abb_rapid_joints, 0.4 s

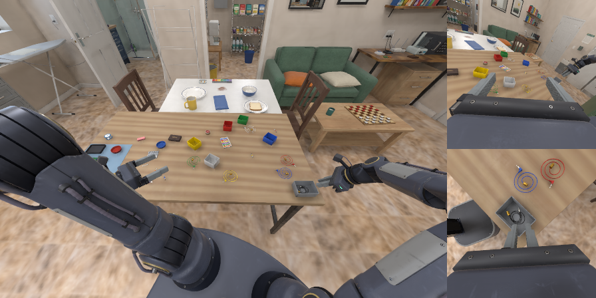R joints 8 38 -8 88 14 50 82, 537 -244 99, 12 41 -90, 96 -29 0, 16. L joints 100 4 9 128 64 94 41, 256 397 258, 90 -40 -15, -36 -90 26, 110. Torso joints 506. Base. Camera 44 32 717, 61 27 -75, 40 -92 0
T_ROB_R: MoveAbsJ [8.5,37.9,-8.0,87.5,14.1,49.9,82.4], vmax, fine, tool0;
T_ROB_R: g_MoveTo 16.3;
T_ROB_L: MoveAbsJ [100.4,3.7,9.1,127.8,63.6,93.9,40.9], vmax, fine, tool0;
T_ROB_L: g_MoveTo 110.0;
Set_torso [505.6];
Set_base [0.0,0.0,0.0];

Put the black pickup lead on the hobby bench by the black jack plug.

T_ROB_R: MoveAbsJ [1.7,39.9,-12.4,88.8,9.6,45.9,89.8], vmax, fine, tool0;
Set_base [0.1,0.0,0.0];
